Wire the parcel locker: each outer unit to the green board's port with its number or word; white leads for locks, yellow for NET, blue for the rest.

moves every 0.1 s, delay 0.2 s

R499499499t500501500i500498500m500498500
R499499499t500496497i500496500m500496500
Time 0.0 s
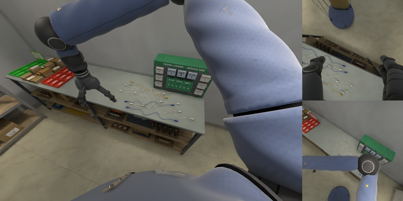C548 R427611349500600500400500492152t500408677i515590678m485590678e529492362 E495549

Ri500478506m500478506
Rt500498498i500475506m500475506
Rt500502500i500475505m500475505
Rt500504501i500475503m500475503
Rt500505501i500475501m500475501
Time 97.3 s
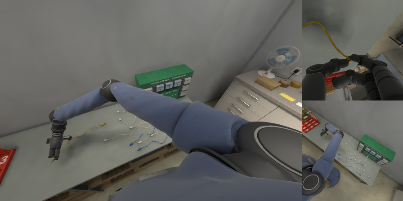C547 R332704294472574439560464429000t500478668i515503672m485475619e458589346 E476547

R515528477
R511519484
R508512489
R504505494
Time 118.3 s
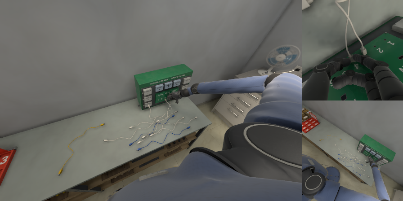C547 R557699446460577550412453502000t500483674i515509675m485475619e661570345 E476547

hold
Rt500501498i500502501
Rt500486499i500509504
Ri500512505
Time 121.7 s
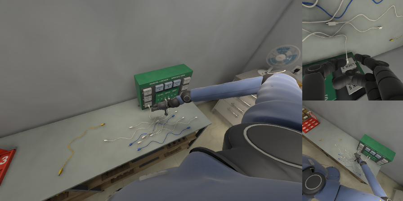C547 R510688396442574533420455461000t500472670i515513678m485475619e656573350 E476547

R452504471502490500500e469517522
R452504471502490500500
R451504471502490499500
R451504471501490499500
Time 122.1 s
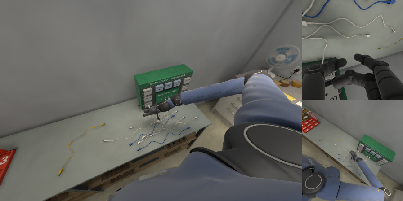C547 R487691383437574525428457446000t500472670i515513678m485475619e640583362 E476547

R451505471501490500500e460517521
R452505471502490500500e459514521
R452504471502490500500e458513520
R452504471502490500500
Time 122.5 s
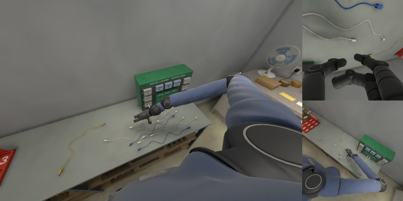C547 R469693373435574518435458436000t500472670i515513678m485475619e627589370 E476547

R452505471501490500500
R452506471501489499500
R452506472502489499500e451512514
R451506472502490500500e449511512
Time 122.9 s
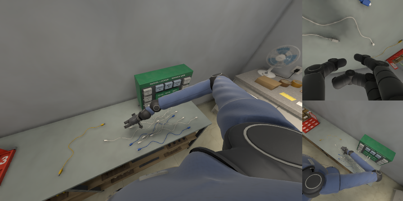C547 R447696359433573509446460425000t500472670i515513678m485475619e603597379 E476547

R451508472502490500500e449513509
R453510471502490500500e449514506
R455514473501491499500e451516503
R458518475501492499500e453516500
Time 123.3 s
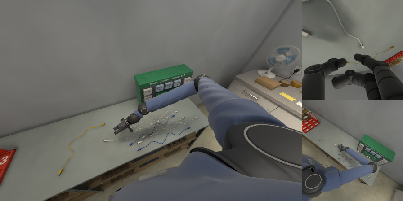C547 R426700348432574501459463417000t500472670i515513678m485475619e581603383 E476547

R465521479501494500500e461516497
R474521483501496500500e471515496
R484518489501497500500e482513495
R491513493e491510496
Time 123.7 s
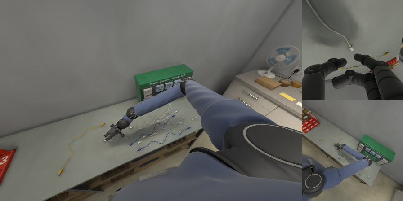C547 R412707339433574495467464413000t500472670i515513678m485475619e566608383 E476547

R497506498e497504498
R499502498
hold
hold
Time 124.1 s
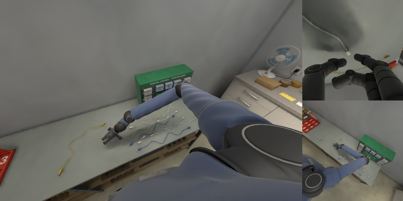C547 R407713336433574494469465412000t500472670i515513678m485475619e561612381 E476547

R497502500
R494506500499500500500
R492512500
R493515500
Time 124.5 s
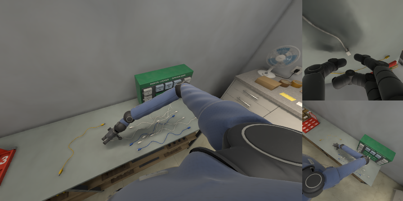C547 R406714336433574494469465412000t500472670i515513678m485475619e559613381 E476547

R496514498
R498512498500501500500
R499508499
R500505499
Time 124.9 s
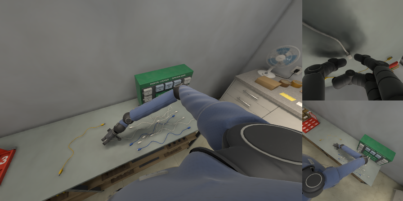C547 R404720336433574493469464412000t500472670i515513678m485475619e558616379 E476547

hold
hold
hold
Rt500507500i500484492
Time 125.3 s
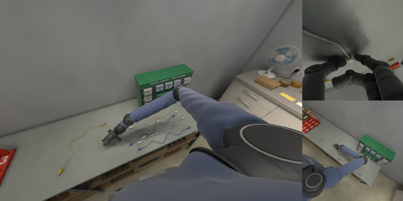C547 R404723336433574493468464412000t500472670i515513678m485475619e558618378 E476547

hold
Rt500506499i500486492
Rt500507497i500487491
Rt500508496i500484490
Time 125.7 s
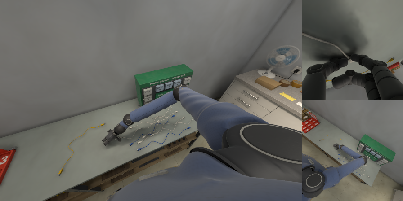C547 R404723336433574493468464412000t500476671i515504674m485475619e558618378 E476547

Rt500508496
Rt500508495
Rt500509495
Rt500510495
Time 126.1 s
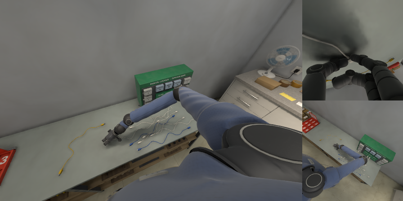C547 R404723336433574493468464412000t500477669i515502672m485475619e558618378 E476547

hold
hold
R499493499e499494503
R497485500e499490506
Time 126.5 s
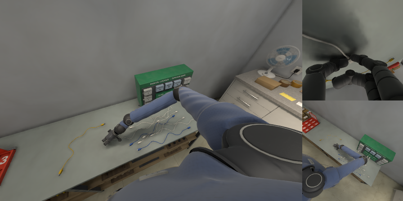C547 R404723336433574493468464412000t500477668i515503672m485475619e558618378 E476547

R495473500e500485508
R495462500e500481510
R493451500e498475512
R492446501e496470514
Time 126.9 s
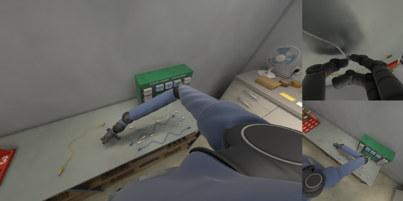C547 R403712337433574493468464412000t500477668i515503672m485475619e557612381 E476547

R491444501e495468514
R490443502e494468513
R489443502500500501500e495469512
R488442501500500503500e497471510
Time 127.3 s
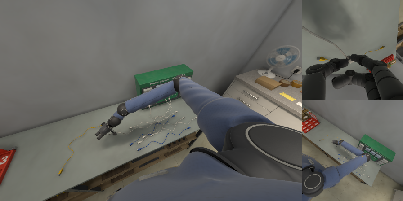C547 R400690338433574494468464412000t500477668i515503672m485475619e555600387 E476547

R488443501500501504500e499475508
R488444502501502506500e503477507
R488445502501502507500e505480506
R487444503501502508500e505481505
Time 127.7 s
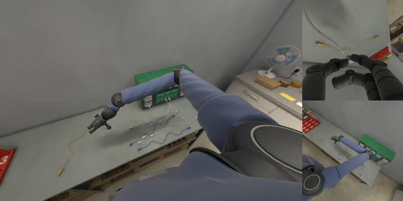C547 R395666339429570495469462413000t500477668i515503672m485475619e554588390 E476547

R487445503501502508500e504483504
R486444502501502508500e503483504
R485446502501503508500e501486503
R484445503501503508500e500485503
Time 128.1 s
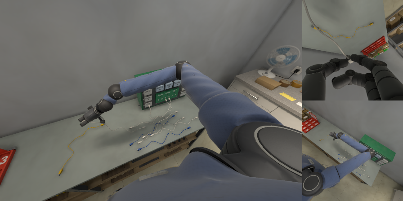C547 R389642341421562499470460413000t500477668i515503672m485475619e554580393 E476547

R484446503501503508500e499485503
R484446503502503509500e499484503
R484445503502503509500
R485446504501503508500
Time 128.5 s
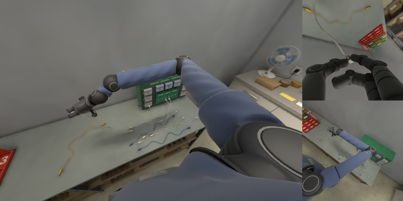C547 R383619343415552503471458414000t500477668i515503672m485475619e552572394 E476547

R487445506501503508500e499483502
R490447507501504508500e501483502
R499452511501505507500e509486502
R509461514501505506500e517490500
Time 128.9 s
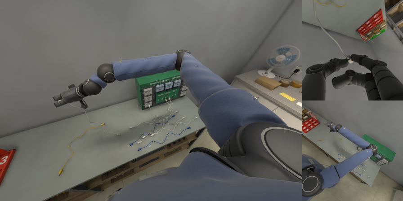C547 R378599346410543507472457414000t500477668i515503672m485475619e551566395 E476547

R521475518500506504500e529494501
R531491520499506502500e538502499
R538508519498507501500e546509498
R542521517497507499500
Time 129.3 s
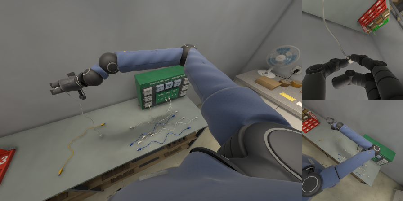C547 R385585355408537516467455417000t500477668i515503672m485475619e561560395 E476547

R542528515496507498500
R540533513495507497500
R539534512495507496500e542514492
R540535512495508496500e541511490
